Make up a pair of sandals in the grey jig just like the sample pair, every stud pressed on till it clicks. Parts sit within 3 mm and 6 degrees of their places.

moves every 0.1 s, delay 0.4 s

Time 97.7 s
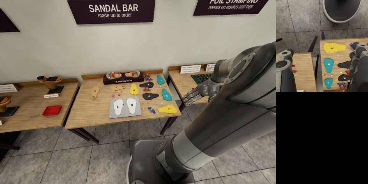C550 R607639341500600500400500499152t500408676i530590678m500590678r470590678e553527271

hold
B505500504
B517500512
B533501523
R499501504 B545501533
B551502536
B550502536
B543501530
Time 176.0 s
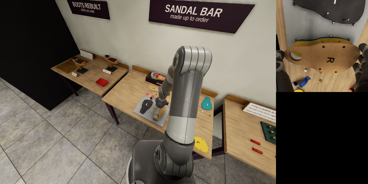C550 R550704361502600499543500590152t500390664i530603670m500608666r470602669e543546318

R501510499
R500506500
R500502500
Rt500504503i500498502
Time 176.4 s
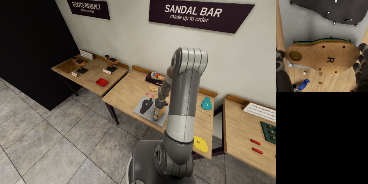C550 R550707362502600499543500590152t500390664i530603670m500608666r470602669e543549320

hold
Rt500503502i500499500m500494503
Rt500502501m500499501
Rt500500499i500502498m500502499r500501499
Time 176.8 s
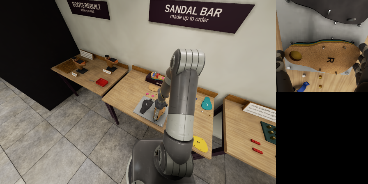C550 R550710362502600499543500590152t500390664i530603670m500608666r470602669e544551322

Rt500498498i500503498m500503498r500503498
Rt500497497i500504497m500503497r500504497
Rt500495496i500505496m500505497r500506497
Rt500496497i500508495m500504497r500506497
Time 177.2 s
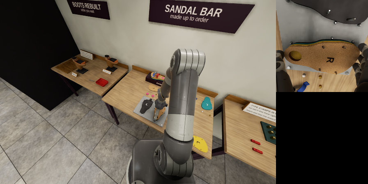C550 R550710362502600500543500590152t500389664i530602670m500608667r470602669e544551322

Ri500507496r500506497
Ri500506497r500505497
R500496500t500499499
R500491500r500503498
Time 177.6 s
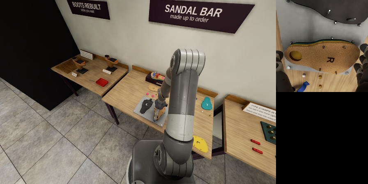C550 R550710362502600500543499590152t500387661i530606667m500612664r470606667e544551322

R500484499
R500479500
R500481500
R500487500
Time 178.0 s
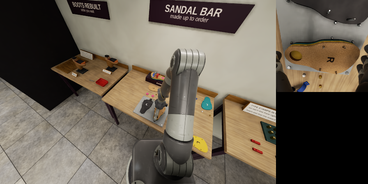C550 R550710361502600500543499590152t500385660i530614663m500614662r470613663e544550322

R500494500
hold
hold
hold
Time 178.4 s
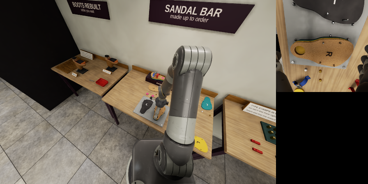C549 R550702362502600500543499590152t500384659i530614663m500614662r470614662e543545316

B501500494
B503500483
B505500469
B507500457
R502500500 B508500448
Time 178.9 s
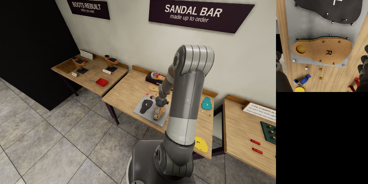C550 R550700361502600500543499590152t500384659i530614663m500614662r470614662e543544315

B509499440
B510499433
B511499428
B512499426
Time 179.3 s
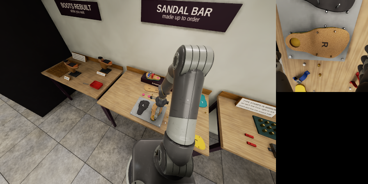C550 R550700361502600500543499590152t500384659i530614663m500614662r470614662e543544315

B512499426
B511499428
B510499432
B510499437
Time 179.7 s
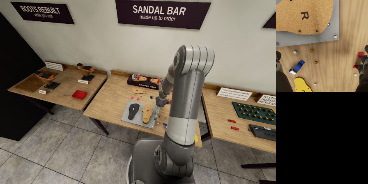C550 R550700361502600500543500590152t500384659i530614663m500614662r470614662e545544315

B508499446
B507499456
B505500466
R499500500 B503500478
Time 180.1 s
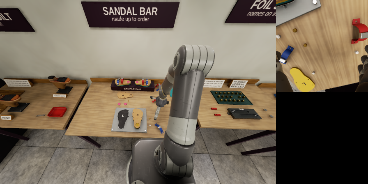C550 R550700361502600499543500590152t500384659i530614663m500614662r470614662e543544315

B501500490
hold
hold
R500500500
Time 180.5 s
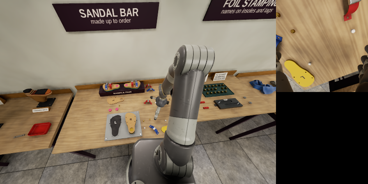C550 R550700361502600500543500590152t500384659i530614663m500614662r470614662e543544315

hold
hold
R502500505500502500500t500507507i500493505m500492506r500492506
R504500512500505500500t500512510i500489508m500488509r500488509
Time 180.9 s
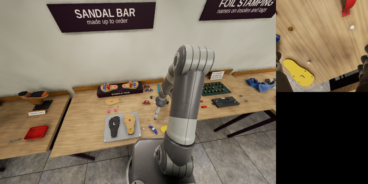C550 R550700361502600500543500590152t500384659i530614663m500614662r470614662e543544315

R507500523500509500500t500514510
R510500533500512500500t500517511i500488507m500487508r500488508
R513500541500515501500t500515509i500486508m500486508r500486508
R516500546501517501500i500488508m500487507r500486507
R517500548501518500500t500512503i500490505m500489504r500488504
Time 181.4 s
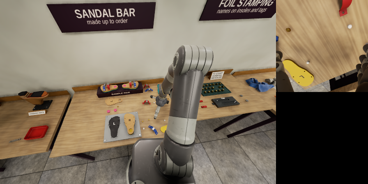C550 R551700365502600499547500588152t500390665i530607668m500606668r470606668e543546318

R515500549501519500500i500489503m500490502r500490502
R515500549501518500500i500487500m500487500r500487500
R515500548501518500500t500496500i500489500m500488500r500488500
R516500548501518500500t500494500i500490499m500489499r500489499
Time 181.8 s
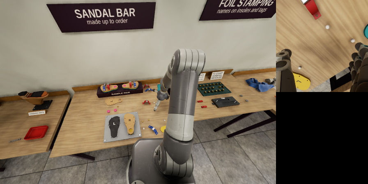C550 R557700384501600499567500574152t500406675i530593677m500591677r470591677e544555326

R516500549501518500500t500504500i500496500m500495500r500495500
R516500548501518500500t500512500i500496500m500496500r500496500
R516500547501518500500t500512500i500496500
R514501543502516500500t500511499
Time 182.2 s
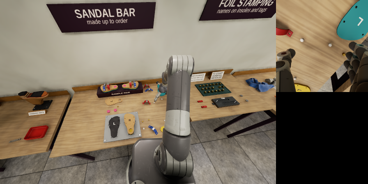C550 R563700403500600499584500555142t500412676i530579678m500577678r470577678e544564334

R512503537502513500500t500506500i500498500m500497500r500497500
R508505525502509500500t500514503i500492501m500491501r500491501
R504507513501505499500t500504500i500499500m500499500r500500501
R501504505t500506500i500497500m500498500r500499500
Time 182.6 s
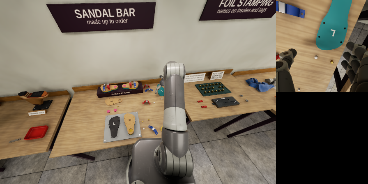C550 R570701424500600498596501529130t500418676i530573678m500571678r470571678e546580344

R500501501501500500500t500499498i500503499m500504499r500504499
Ri500502500m500503500
R501499500i500502500
R500501500
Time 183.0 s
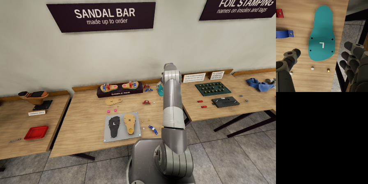C550 R574703435500600499599500514114t500429678i530567679m500566679r470566679e548594349

R499505501
R499510501
R500514501
R500516500
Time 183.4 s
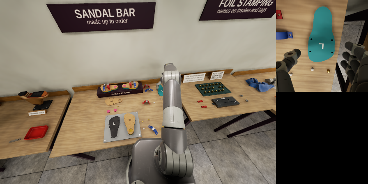C550 R574703436500600500599500514118t500428676i530570678m500570678r470569678e548594349

R500515500
R500513500
R500512500
R500511500
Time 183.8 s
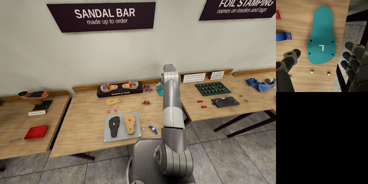C550 R574707436500600500599500514119t500428676i530570678m500570678r470570678e548597350

R500510500
R500508500t500506500i500496500m500496500r500495500
R500504500t500514500i500488500m500489500r500487500
Rt500513500m500488500r500487500
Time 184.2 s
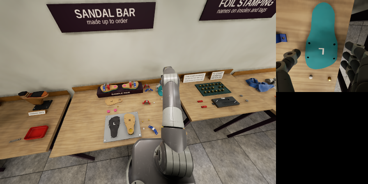C550 R574713436500600500599500515119t500428676i530570678m500570678r470570678e549601351

Ri500497500m500488500r500499500
Ri500502500m500502500
Rt500505500
Rt500506500
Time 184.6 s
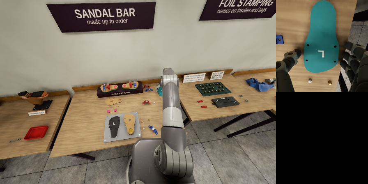C550 R574716436500600500599500515111t500432676i530566678m500566678r470566678e549603351

Rt500496500i500497500m500496500r500496500
Rt500498501i500494500m500494500r500494501
Rr500493501
hold
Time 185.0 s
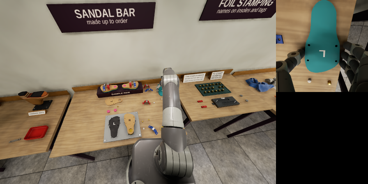C550 R574716436500600500599500515102t500441676i530566678m500566678r470566678e549603351

hold
hold
R495502499500504499500
R492502499500509499500
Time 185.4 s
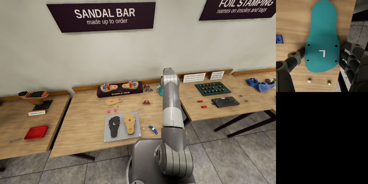C550 R574716436499600500599500515102t500439676i530564678m500564678r470564678e549604351

R488502499500516500500
R486502499500521500500
R488502499500523500500t500502500i500498500m500497500r500494500
R490503499500522501500i500498500m500497500
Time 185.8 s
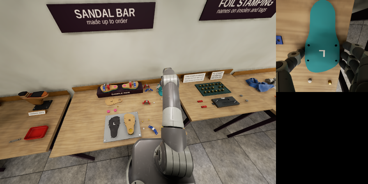C549 R574716436500600500599500511102t500439676i530563678m500564678r470566678e549603351

R491503499500518501500
R493502499500513500500t500503500i500498500m500497500r500495500
R496502499
R498502499500502501500t500503500i500497500r500495500
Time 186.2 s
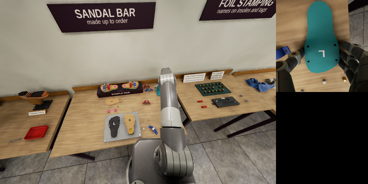C549 R569716436500600500598500481097t500439676i530560678m500560678r470562678e544602351

Rt500504500m500497500
Rr500495501
Rt500503500r500496500
Rt500501500i500499500m500499500r500499500
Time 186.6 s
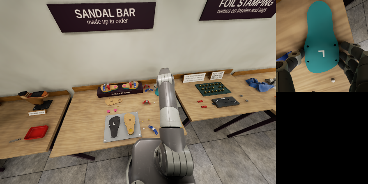C550 R567716436501600500594500466096t500440676i530559678m500559678r470561678e542602351

Rt500499500i500502500m500501500r500501500
Rt500497500i500503500m500503500r500502500
Rt500496500i500505500m500504500r500504500
Rt500495500i500506500m500505500r500505500
Rt500491500i500513500m500512500r500511500
Rt500492500i500514500m500512500r500511500
Ri500512500m500511500r500509500
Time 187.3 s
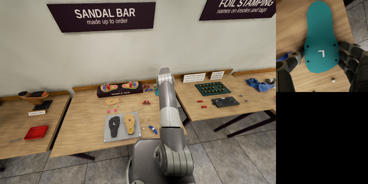C550 R567716436500600500594500466098t500438676i530558678m500560678r470562678e542602351

Rt500496500i500507500r500502500
Rr500499500
Ri500497500m500501500r500498500
R500501500i500497500m500498500r500497500
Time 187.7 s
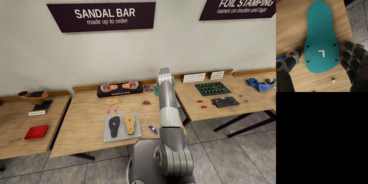C550 R567716436500600500594500465119t500430676i530573678m500572678r470573678e541602351

R500496500i500495500m500496500
R499489500500501500500t500508501i500497501m500495501r500495501
R499479501500508500500t500520501i500492502m500491502r500490502
R500473503500517500500t500529500i500487502m500486502r500485502
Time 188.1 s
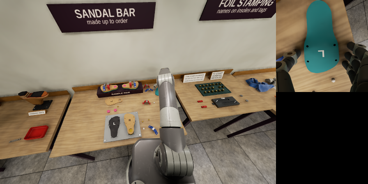C550 R567716436500600500594500465124t500428676i530574678m500575678r470573678e542602351

R500476505500529500500t500497500i500499500m500499500r500499500
R499482505500538500500t500485499i500504499m500505499r500507499
R499486506500541500500i500507498
R500490506500542500500m500504499
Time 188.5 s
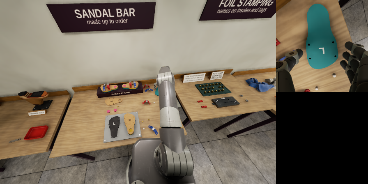C550 R567708436500600500588500453099t500443677i530566680m500565679r470563679e540597350

R500493507500542500500
R499496507500542500500t500498499
R499497506500541500500
R499498505500539500500
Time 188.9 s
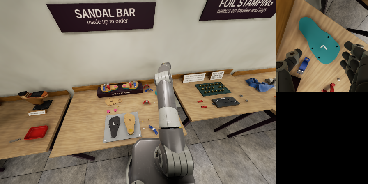C550 R567702438500600500553500415116t500430677i530569678m500569679r470569678e538597350

R500499504500529500500
R500500503500519500500
R500500501500509500500
hold
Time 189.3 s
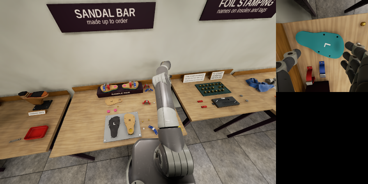C550 R566700441500600500491500400118t500428676i530570678m500570678r470570678e536602351

hold
hold
Rt500496500i500504500m500504500r500504500
Rt500488500i500513500m500513500r500513500
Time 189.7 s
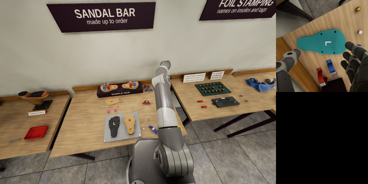C550 R566700442500600500467500406119t500428676i530570678m500570678r470570678e535605352

Rt500483501i500515501m500520499r500520499
Rt500479497i500521496m500525494r500525494
Rt500473489i500526488m500525488r500526488
Rt500473484i500530483m500527484r500527484
Rt500475482i500524485m500521486r500521486
hold
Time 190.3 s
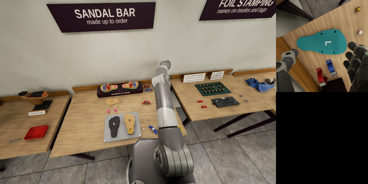C550 R566700442500600500467500405141t500418676i530582678m500583678r470582678e535605352

hold
hold
R500506501500501500500t500499500i500499500m500499500r500499500
R500513501t500504503i500498501m500498501r500498501
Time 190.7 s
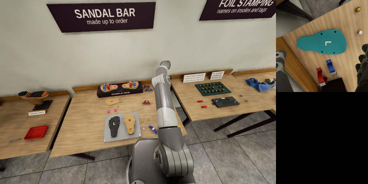C550 R566700442500600500467500405152t500390664i530613664m500613664r470613664e535605352

R500517501t500502502i500501500m500501500r500499500
R499518500i500501499m500501499r500501499
R499516500
R500513500r500502499
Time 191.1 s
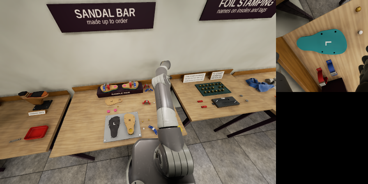C549 R566701442500600500467500406152t500381656i530616662m500616662r470616662e536606352

hold
R500501500m500502499
Ri500502499
hold
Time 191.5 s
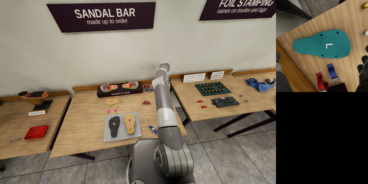C550 R566708442500600500467500406152t500383658i530615662m500615662r470614663e536610353

R500501500
R500504500
R500508500
R500511500
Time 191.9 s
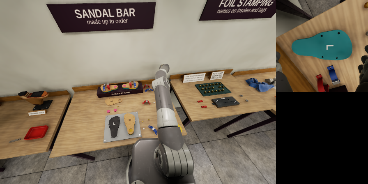C550 R566710442500600500467500406152t500382658i530615662m500615662r470615662e537611353

R500513500
R501513500
R501513500
R500512500
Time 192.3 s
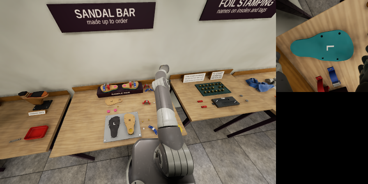C550 R566713443500600500467500406152t500382658i530616662m500616662r470615662e537613353

R500509500
R500505499
hold
hold
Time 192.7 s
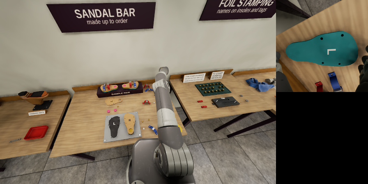C550 R566718442500600500467500406152t500382658i530616662m500616662r470615662e538617353

Rt500505504i500495503m500495503r500495503
Rt500512510i500488508m500488508r500488508
R500500500t500502502i500499501m500499501r500499501
Rt500504503i500498501m500498501r500498501
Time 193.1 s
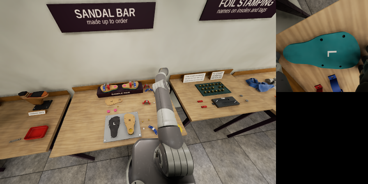C550 R566720442500600500467500406152t500382658i530616662m500616662r470615662e538619353

Rt500507505i500495503m500495503r500495503
R500505500
R500507500
R500508500r500495503
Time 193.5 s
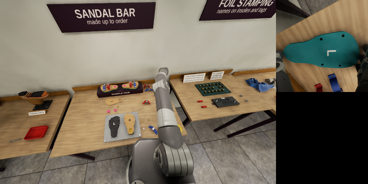C549 R566720443500600500467500406152t500388663i530611665m500611665r470611665e538619354

Rt500507504i500495503m500494503
Rm500494504r500494503
hold
hold
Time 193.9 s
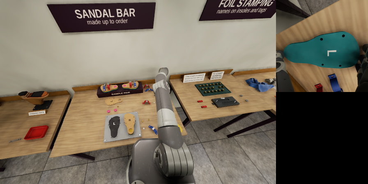C549 R566720443500600500467500406152t500390664i530610666m500610665r470609666e539619354

R500505500
R500500500
R500495500
R499489499r500499502
R495478495501496500500t500505503i500498501m500494503r500499501
R490469490501491500500
R481468481500483500500
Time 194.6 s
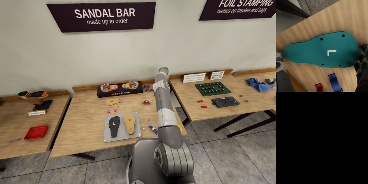C550 R566719442500600500467500406152t500391665i530606668m500610666r470605668e538618353

R473472473499477500500
R467478467499472500500
R464483463499469500500e478449478
R463487462499468500500m500493504
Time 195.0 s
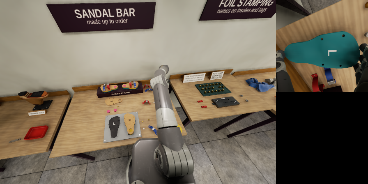C550 R563709439500600501476501403152t500391665i530604669m500610666r470604669e533607352

R463490462499468499500
R462494462499468499500
R461497462499468500500
R462499462499467500500
